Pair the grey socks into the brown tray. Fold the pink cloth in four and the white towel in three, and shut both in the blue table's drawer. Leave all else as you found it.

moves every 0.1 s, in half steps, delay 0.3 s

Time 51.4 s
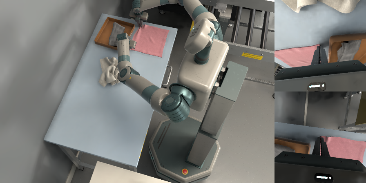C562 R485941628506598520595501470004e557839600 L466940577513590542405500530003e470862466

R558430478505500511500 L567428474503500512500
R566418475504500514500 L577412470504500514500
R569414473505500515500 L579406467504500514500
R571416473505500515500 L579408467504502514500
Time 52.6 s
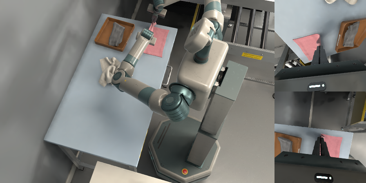C562 R513919619486595527593523471004e602824604 L497916567494588548407478530002e462863459

R557556477506500517500 L567564474505500515500
R559556476505500515500 L566566475505500515500
R559556476505500515500 L566564475505500515500
R554550478505500515500 L560558478505502515500
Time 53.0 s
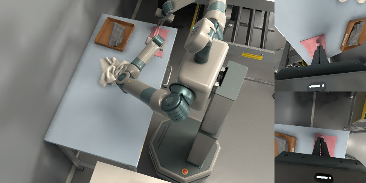C562 R522927616478593530591531471004e611823602 L508925563487586550409469529002e468869459

R546542481504500514500 L553550481504500514500
R531528486 L536534486
hold
L506506495501500502500
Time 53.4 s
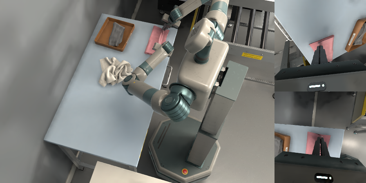C562 R530935613471590532588539472004e617822600 L517935560480583552412461528002e476876460

hold
hold
hold
hold
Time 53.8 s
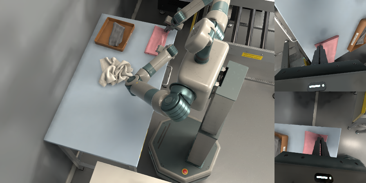C562 R532937612469589532587540472004e618822599 L520937560479582553413460528002e478878460

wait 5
R501498497501500502526 L501498497500500500528
hold
hold
hold
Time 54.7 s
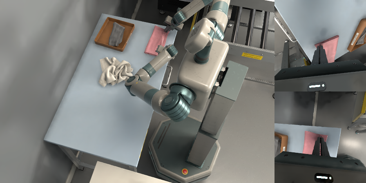C562 R532937612469589532587540472004e618822599 L520937560479582553413460528002e478878460

L501496497
R503486492500502500500 L503478488e491488504
R506470484499506498500 L505450476
R509450472497514499500 L505416456497500499500
R510436458496520500500 L501388438495500498500
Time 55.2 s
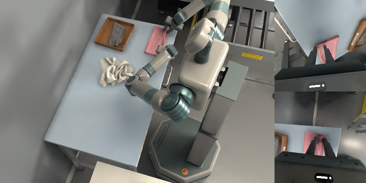C562 R532937612468589532587541472030e618822599 L520937560479582553413460528030e478878460

R505436447492530501500 L488388414492498497500
R495446439490540502500 L467402392489498496500e431470467
R482464436487548501500 L447434372486496493500e420480444
R472480432486554502500 L429460361483496492500
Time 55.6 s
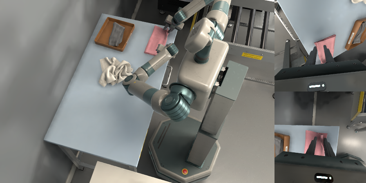C562 R533932609471590533585540467030e620820599 L520928555479583552413460528030e474874459

R465492432486556502500 L420480356482496493500
R464496433486558502500e420542518 L417488353482496493500
R464498433486558502500 L417490353482496493500
R464498433486558502500 L416492351482496493500
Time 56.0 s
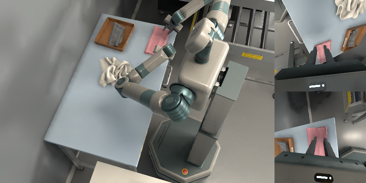C562 R531925598478592533573538443030e615823600 L513915535482587546411466530030e459871448

R463498431486558502500 L416494351482496493500
R463498431486558502500 L416494351482496493500e427474371
R462498429486558502500 L416494351481496491500
R463498431485556500500 L416492351481496491500
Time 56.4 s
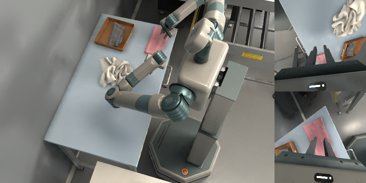C562 R525925589487594531551533421030e602830603 L500913513484591538409472531030e447870430

R463500431485556500500 L416492351481496491500
R463498431486556502500 L418492350481496491500
R464500433486554502500 L418492350482496493500
R465500437486552502500 L419492352482496493500
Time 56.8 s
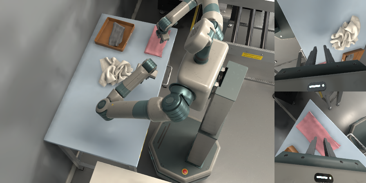C562 R520925579494596527527528408030e593834603 L488913494487595530408478531030e439867415

R471504445487546501500 L417492353482496493500
R475506454490540502500e456520494 L418492355482496493500
R482510464492532501500 L417492353481496491500
R488510473494526501500 L419492352483496490500
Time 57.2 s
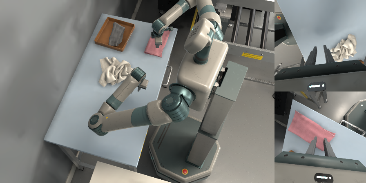C562 R514925570500598520499520402030e583840602 L476912472491597521406485531030e433860390

R490514478494522501500 L419492352483496492500
R494514483495518502500 L420492354483496492500
R495514485496516502500 L426492369484498494500
R497512488496512502500 L437494388484498494500
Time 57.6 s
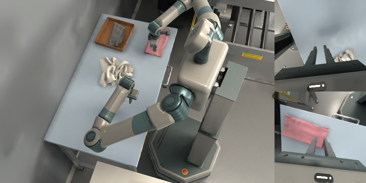C562 R510927563503599515479515403030e576844601 L461911447496599510405493530030e433848358

R499508492498508501500 L456494421
hold
hold
hold
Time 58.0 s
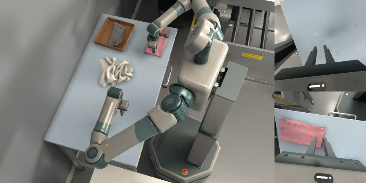C562 R510929561504599512471513405030e576845600 L451910429499600503405498530030e437841344

hold
L501500497
R502498499
hold
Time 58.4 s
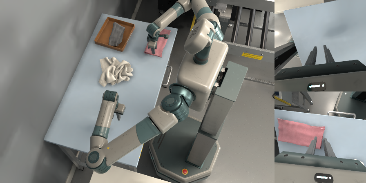C562 R509930561504599512469512406030e575846600 L448909423500600500404500529030e439838339

hold
R501498502 L502498499
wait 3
R494518505500502500512
R485536511500504500500
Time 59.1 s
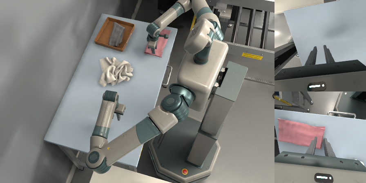C562 R509930561504599512469512406030e575846600 L448909423500600500404500529030e439838339

R483548512
R487550510
R492546506
R496540502
R500528500
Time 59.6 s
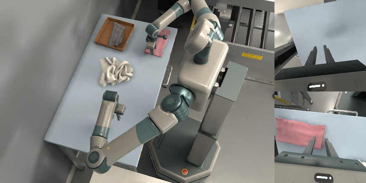C562 R508934562504599512468512406042e574847600 L448909423500600500404500529030e439838339

hold
hold
hold
hold
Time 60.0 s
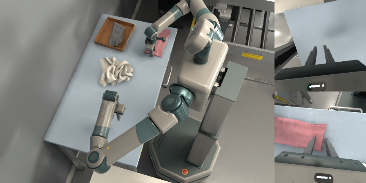C562 R506941563504599512468512406042e573851598 L448909423500600500404500529030e439838339

R502504499500502500460
R502504499500502500460
R502502499500500500467
R501504497
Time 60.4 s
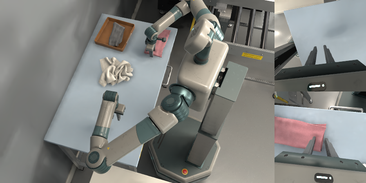C562 R506941563504599512468512406033e573851598 L448909423500600500404500529030e439838339

hold
hold
hold
hold
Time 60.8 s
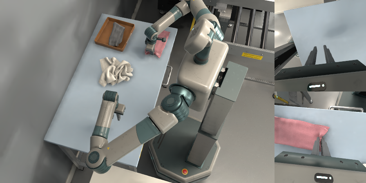C562 R506941563504599512468513406007e573851598 L448909423500600500404500529030e439838339

R508486514496500502500
R514468531495500502500
R521444552491500504500
R526426567491500504500
R529412575488500503500
R529408579488500503500
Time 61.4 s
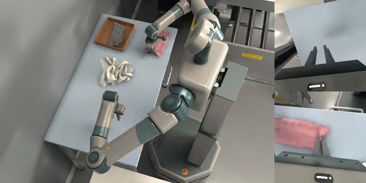C562 R508937566503599510468510406007e577847600 L447910423500600500404500529030e439838339

R530412583488500503500
R532424586486500504500
R534448590487500506500
R534478592485500507500
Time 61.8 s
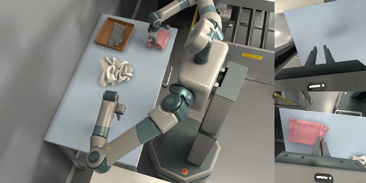C562 R512924579502600504468504405006e589836603 L448909423500600500404500529030e439838339

R533508588485500507500
R530534581487500506500
R527550576487500506500
R527558571489500505500
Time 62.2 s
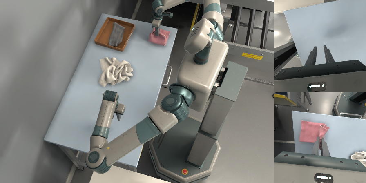C562 R517919592499600496468496405006e599829603 L448909423500600500404500529030e439838339

R527562571489502505500e504506498
R526562569489502505500 Le496494502
R524556564491500504500
R519548553491500504500
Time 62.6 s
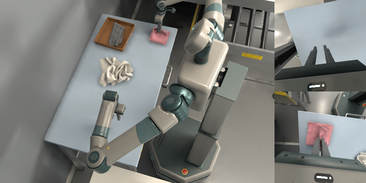C562 R521927604497599489468489406006e602830603 L448909423500600500404500529030e439838339

R514532536
hold
hold
R503500501
